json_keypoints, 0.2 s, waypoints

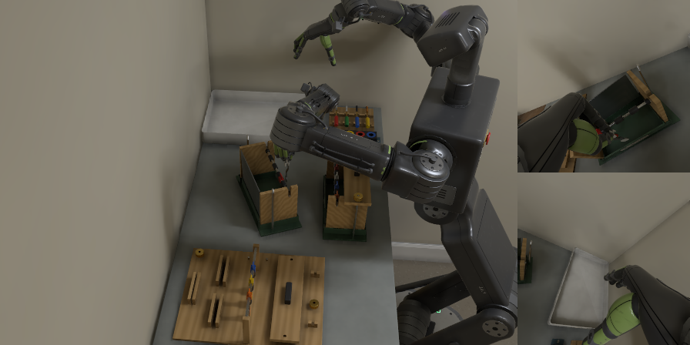R 470 -248 329, 0 0 -100, 100 1 0, 96, tips 15 -12 123, 21 106 124, 4 106 125, -13 107 122, -28 104 102. L 450 35 164, 0 0 -100, -75 -66 0, 0, tips 15 -37 124, 17 -50 125, 6 -44 69, -10 -41 61, -21 -40 55. Base. Camera -61 1376 1390, 30 -68 -67, -92 -40 -1
{"right": {"points": [470.6, -248.3, 449.1, 412.2, -248.8, 329.3, 528.2, -247.8, 328.9], "thumb": [14.9, -12.0, 123.1], "index": [21.1, 105.6, 124.2], "middle": [3.9, 106.3, 125.3], "ring": [-12.5, 106.7, 121.6], "little": [-28.1, 104.4, 102.2]}, "left": {"points": [449.5, 35.6, 284.4, 442.0, 28.8, 164.5, 457.1, 41.9, 164.4], "thumb": [14.9, -37.0, 124.5], "index": [16.8, -50.2, 125.1], "middle": [6.4, -43.7, 68.7], "ring": [-9.6, -40.6, 61.2], "little": [-21.3, -40.4, 55.1]}, "base": [0.0, 0.0, 0.000]}

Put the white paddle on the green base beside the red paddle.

{"right": {"points": [470.2, -248.5, 449.2, 411.9, -249.0, 329.4, 527.9, -248.1, 329.1]}, "left": {"points": [449.5, 37.6, 284.4, 442.0, 30.7, 164.5, 457.1, 43.8, 164.4], "thumb": [15.8, -42.8, 122.8], "index": [16.8, -49.2, 124.2], "middle": [6.4, -43.7, 68.6], "ring": [-9.7, -40.8, 61.1], "little": [-20.5, -40.3, 55.8]}, "base": [-0.1, -0.1, 0.000]}
